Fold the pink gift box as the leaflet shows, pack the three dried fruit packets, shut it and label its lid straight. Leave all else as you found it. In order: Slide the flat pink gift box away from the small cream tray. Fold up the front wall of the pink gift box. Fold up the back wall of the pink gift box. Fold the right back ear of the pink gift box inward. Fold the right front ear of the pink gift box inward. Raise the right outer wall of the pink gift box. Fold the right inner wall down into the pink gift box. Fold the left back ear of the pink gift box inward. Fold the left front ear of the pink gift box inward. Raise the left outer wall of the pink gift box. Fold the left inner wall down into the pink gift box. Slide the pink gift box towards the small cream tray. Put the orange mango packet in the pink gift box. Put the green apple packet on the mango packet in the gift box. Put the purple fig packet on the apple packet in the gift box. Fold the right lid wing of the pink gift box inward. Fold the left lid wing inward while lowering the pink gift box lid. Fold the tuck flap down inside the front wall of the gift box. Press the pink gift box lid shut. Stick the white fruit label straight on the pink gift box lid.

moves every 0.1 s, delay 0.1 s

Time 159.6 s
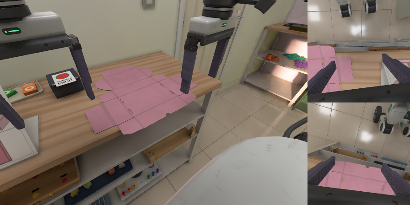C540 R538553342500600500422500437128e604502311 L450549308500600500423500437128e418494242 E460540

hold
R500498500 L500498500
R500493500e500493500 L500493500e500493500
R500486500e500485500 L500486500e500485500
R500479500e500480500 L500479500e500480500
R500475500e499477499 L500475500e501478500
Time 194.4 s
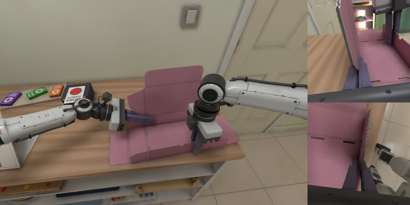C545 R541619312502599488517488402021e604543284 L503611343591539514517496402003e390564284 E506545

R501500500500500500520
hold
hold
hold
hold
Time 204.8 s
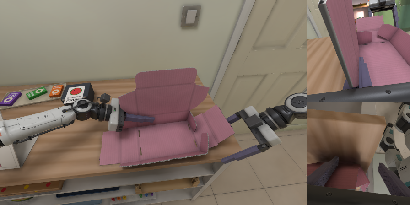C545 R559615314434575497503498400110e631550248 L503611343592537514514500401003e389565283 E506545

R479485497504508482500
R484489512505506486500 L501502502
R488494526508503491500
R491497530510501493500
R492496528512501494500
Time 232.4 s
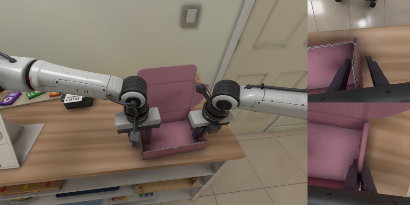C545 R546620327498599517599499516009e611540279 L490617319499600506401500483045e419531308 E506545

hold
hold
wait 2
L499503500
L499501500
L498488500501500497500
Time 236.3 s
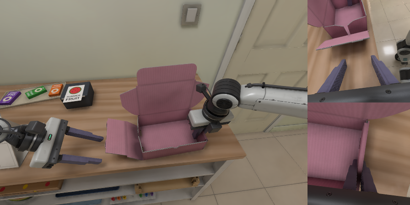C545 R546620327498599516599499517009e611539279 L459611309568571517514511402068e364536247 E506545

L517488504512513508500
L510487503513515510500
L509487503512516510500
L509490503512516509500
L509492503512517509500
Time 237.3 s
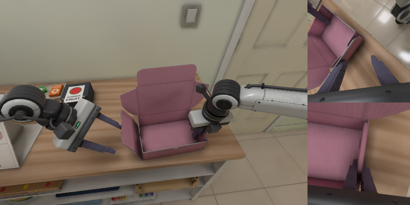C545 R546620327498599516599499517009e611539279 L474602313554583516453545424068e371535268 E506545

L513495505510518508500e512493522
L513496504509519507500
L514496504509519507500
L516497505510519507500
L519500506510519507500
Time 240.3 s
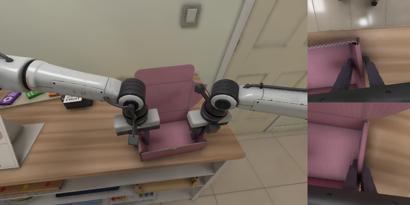C545 R545620327497599516598500517009e611540279 L490618318501600508402502482033e418530308 E506545

hold
hold
L495504499499500502490
L495506499
L493506499499500503490
L493505499499500504490
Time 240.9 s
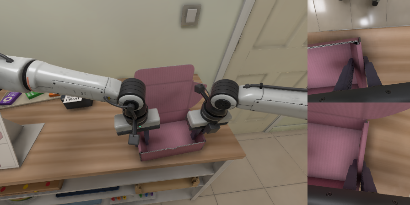C545 R544620327497599516598500517009e611540279 L491618319501600508402503482026e418530308 E506545

L493505499499500504490
hold
hold
L500500500500500500500
hold
hold
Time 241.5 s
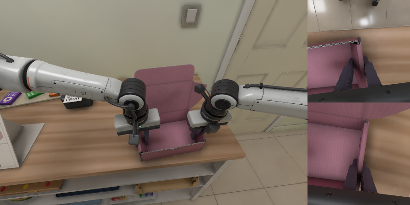C545 R545620327497599516598500517009e611539279 L491618319502600508402504482025e418530308 E506545

hold
L500500500500500500500
hold
L500500500500500500490
hold
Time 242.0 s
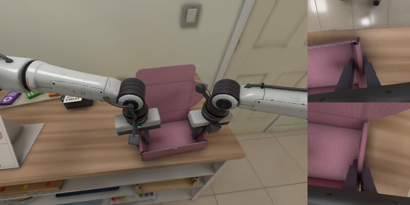C545 R546620327497599516599500517009e611539279 L492618319503600508402504482023e418530308 E506545

hold
L500500500
hold
hold
hold
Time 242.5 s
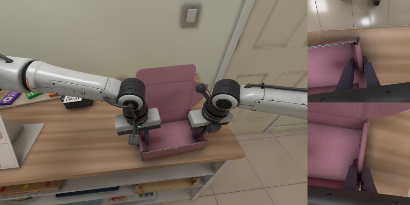C545 R546620327498599516599500517009e611539279 L492618319503600508402505482023e418530308 E506545

L498501499500500501510
L494503498499500503507
L491505498499500505500
L490505498
hold
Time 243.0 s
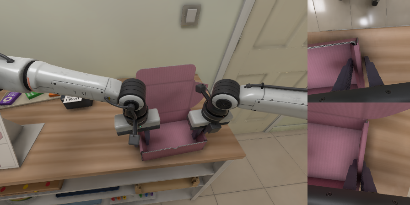C545 R546620327497599516599500517009e611539279 L491618319501600508402502482032e418530308 E506545

hold
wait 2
L497504499
L502504500
L503504500
L498501499
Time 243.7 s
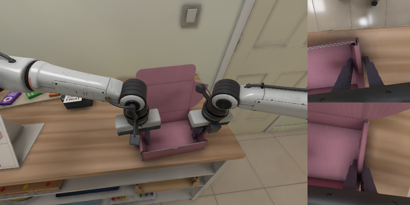C545 R546620327498599516599500517009e611539279 L491619319500600508402501482030e420531309 E506545

L492497498
L487494498
L485492498
L486492498
L490497498499500503507
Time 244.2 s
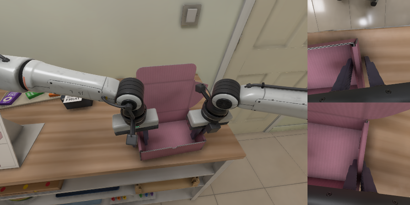C545 R544620327495599516598503517009e611540278 L489616318501600508402502482033e415529307 E506545

L497507500
L501512501
L500508501500500502500
L497503500
hold
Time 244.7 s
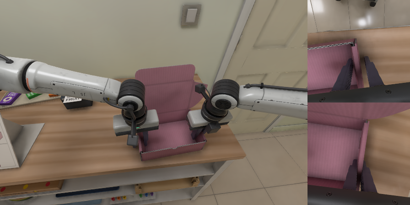C545 R545620327497599516599500517009e611540279 L489618318500600507402501483031e417530308 E506545

hold
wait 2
L499502500500500502490
L501503501
L501502501
hold
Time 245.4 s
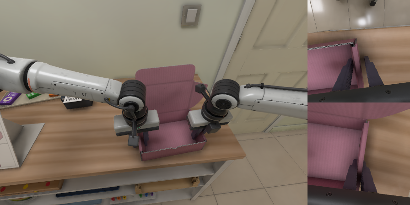C545 R545620327497599516599500517009e611539279 L490619318499600508402501483025e419531308 E506545

L497500499500500501477
hold
hold
L499501500
hold
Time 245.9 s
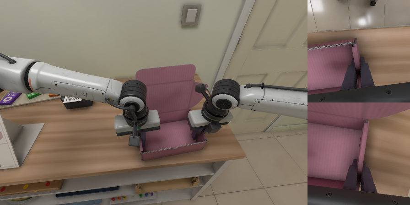C545 R545620327497599516599500517009e611539279 L490619318499600508402500483009e419531308 E506545

hold
L499505500
L499510500
L499518500
L499525500
L499524500
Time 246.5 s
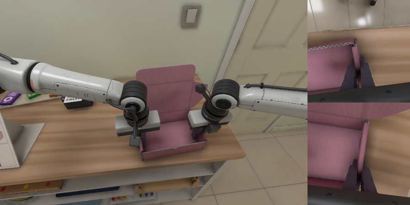C545 R546620327498599516599500517009e611540279 L490620319499600508402500483010e419531309 E506545

hold
L498513499
L498504499
L498502499
hold
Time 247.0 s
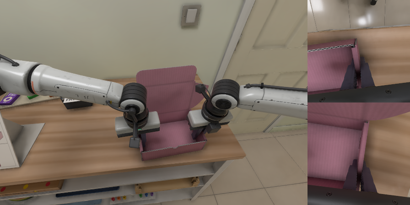C545 R545620327497599516599500517009e611539279 L490620318499600508402501482009e419532308 E506545

L499502499499500501500
hold
L498502500
R498501499500503499500 L493502502499502501500
R492501497500505499500 L487502504499505501500
R486501495500507499500 L480502506499507501500
R482501493501508499500 L476502508499508501500
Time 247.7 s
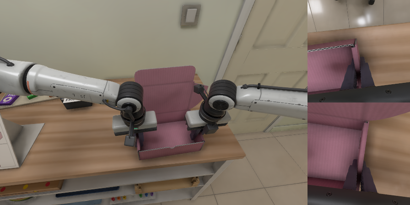C545 R543620326499599516599499512009e610540280 L487620320499600508401500487009e416532308 E506545

R479501492501510499500 L474502510500509501500
R477501491501511499500 L472502511500510501500e478494490
R474501490500511499500 L470502512500511501500e478495489
R472501490500512499500 L470502513500512501500
R471501490500513499500 L469502514500512501500
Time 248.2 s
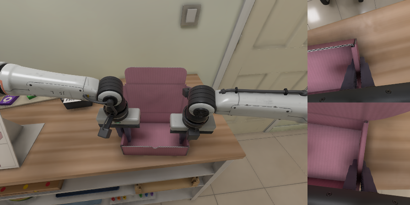C545 R529620320502599517600499492009e598542288 L473620326501600507400500508009e403530302 E506545

R470501490500513499500 L470502514500512501500
R470501490500513499500 L470501514501512501500
R470501490500512499500 L472501514501512501500
R471501490500512499500 L474501513501512501500
R473502491499511499500 L475501512501511501500
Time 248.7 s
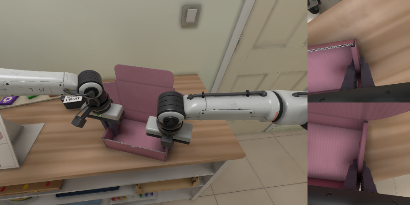C545 R514620316506599516596499472009e585544293 L460620332502600506404500528009e395530297 E506545

R475502492499510500500 L478501511501510501500
R477502493499510499500 L480501510501509501500
R481502494499508499500e476499504 L483501509501507501500
R485502496499506499500e483500502 L486501507501506500500
R492502498499504499500e489501501 L491501505
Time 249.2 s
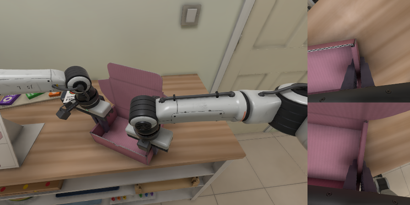C545 R500620312508599515590499456009e569546296 L450620337503600506410500544009e389531292 E506545

R498502499
hold
hold
R500500500500500500500 L500500500500500500500
hold
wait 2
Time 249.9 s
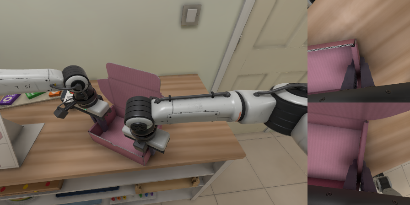C545 R500620312508599515590500456009e569546296 L450620337503600506410500544009e389531292 E506545

R500500501500500500540 L500500500500500500540
R500500501500500500540 L500500500500500500540
R500500500500501500540 L500500500500500500540
R500500500500501499540 L500501500500501500540
R500500500500500499540 L500500501500501500540
R499500500500500500528 L500500500500500500540
L500500500500500500540
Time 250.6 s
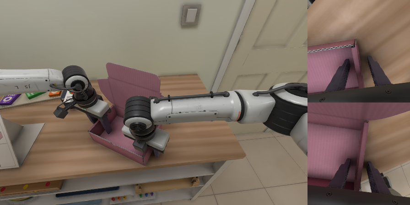C545 R500620312509598515590499456049e569545296 L450620337503600506410500544049e389531292 E506545

L500500500500500500540
L500500500500500500530
hold
hold
hold
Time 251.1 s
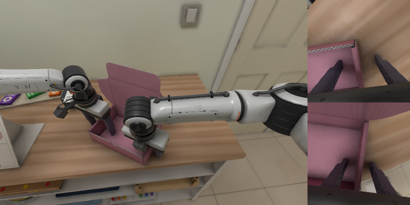C545 R500620312508598515589499455062e569545296 L450620337503600506410500544090e389531292 E506545

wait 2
L500499501
R501489500499501500500 L500487501501501500500
R501474499 L499471502
R500461500 L499457501
R501454499 L498451500500499500500
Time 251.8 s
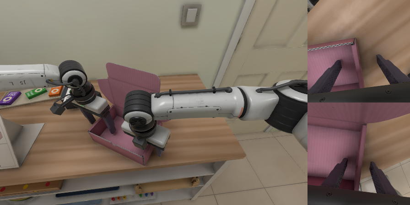C545 R500615312508599514589499454062e569543296 L449614338503600507411500545097e388528290 E506545

R507455497497503505500 L484458509501491500500
R516460494492507511500 L467470520501481501500
R531472492486510517500 L452481528501474501500e491494489
R545483492482512521500 L445488533502470500500e492496490
R554492494480513522500 L442491534503468500500e494499493
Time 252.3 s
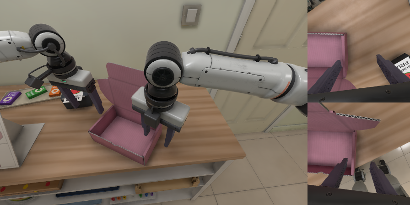C545 R510592309490599500582509444062e594540290 L434594347501600509401499517097e383522284 E506545

R556496498480513520500 L441492534503467501500e498499497
R556498502481514519500 L440492534503467501500
R556499507481515519500 L441492534503468501500
R555499513482516519500e533509460 L448493530503472501500
R553499518484518520500 L457495525503477501500
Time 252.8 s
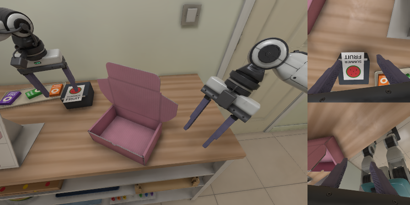C545 R540590309449583476559513421062e622549266 L402589366494599512410500457097e385522286 E506545

R551497522486521521500 L473497516502485501500
R551496524487522521500 L490499507
R553495526488523521500
R553494526489524521500
R547494523491521518500
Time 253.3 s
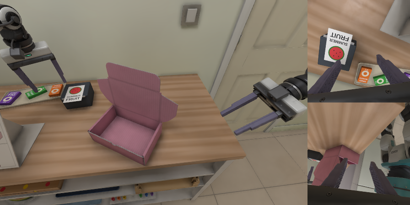C545 R569587322413548488518507402062e627554254 L393588371491599513419500442097e387522288 E506545

R539496518493517514500e500504498
R524498511495510508500
hold
hold
hold
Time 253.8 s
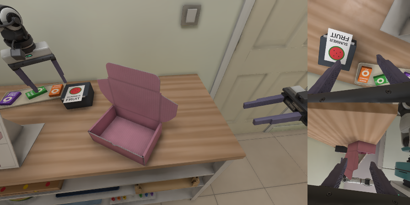C545 R584586328405531504496499400062e627556254 L393588371491599513419500442097e387522288 E506545

hold
R500500500
hold
Le502492500
Le503486499
Le504485500
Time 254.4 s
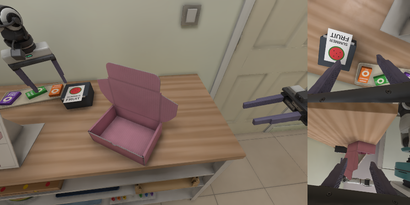C545 R583586328405532503496499400062e627555254 L393588371491599513419500442097e388519288 E506545

Le505486501
Le506485501
Le506486501
Le505488500
hold
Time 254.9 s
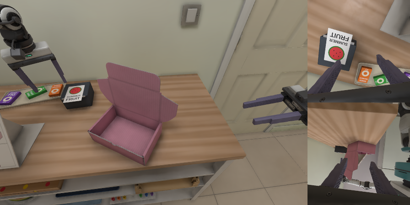C545 R583586328405532503496499400062e627555254 L393588371491599513419500442097e390513288 E506545

hold
hold
B500500498
B500500494
B500500487
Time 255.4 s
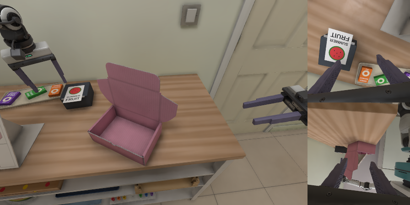C545 R583586328405532503496499400062e627556254 L393588371491599513419500442097e390511288 E506545

B500500480
L501500501 B500500472
R501500499 B500500466
B500500460
L501500500 B500500454
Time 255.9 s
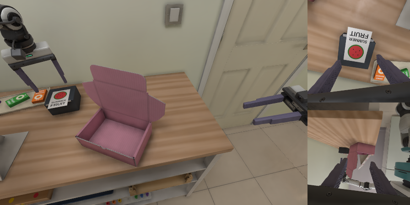C545 R584586328405532503496499400062e627555253 L393588372491599513419500442097e391511289 E506545

B500500448
R501500500500501500500 B500500442
L501499500 B500500437
L501499500 B500500433
B500500429
